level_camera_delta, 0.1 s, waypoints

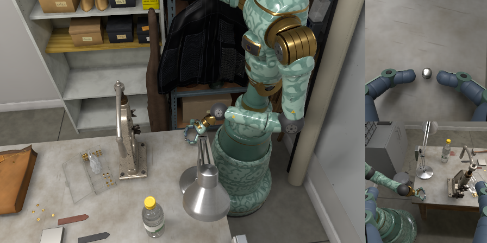R -38 270 848, 17 50 -85, -97 -5 -22, 83, tips 0 -50 96, 0 49 97. L 16 823 614, -72 65 -26, -32 2 95, 16, tips 0 14 84, 0 -13 84. Camera 832, 0 76 65, 100 -1 0

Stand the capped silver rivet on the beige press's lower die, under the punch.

R500500500500500500500 L500501500495495520501t500501500i500500500
